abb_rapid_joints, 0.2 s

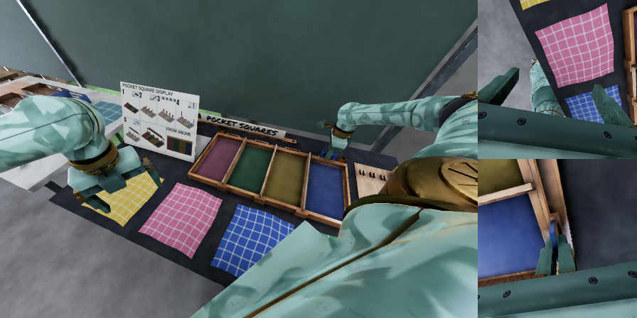R joints 87 90 -115 74 119 -68 -35, 302 -664 855, -1 0 -100, 56 -83 0, 5. L joints 99 22 -92 102 127 -108 114, 440 52 1032, 0 0 -100, 0 -100 0, 110. Torso joints 351. Base. Head -35 48. Camera 126 -45 1385, 55 -38 -74, -58 -82 0
T_ROB_R: MoveAbsJ [87.0,90.3,-114.9,73.8,118.9,-67.6,-35.3], vmax, fine, tool0;
T_ROB_R: g_MoveTo 5.3;
T_ROB_L: MoveAbsJ [99.2,21.8,-91.8,101.6,127.0,-107.8,114.2], vmax, fine, tool0;
T_ROB_L: g_MoveTo 110.0;
Set_torso [350.8];
Set_base [0.0,0.0,0.0];
Set_head [-35.1,48.1];

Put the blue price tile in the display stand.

T_ROB_R: MoveAbsJ [87.0,90.5,-114.7,74.2,118.7,-67.8,-35.0], vmax, fine, tool0;
T_ROB_R: g_MoveTo 24.3;
Set_base [0.1,0.0,0.0];
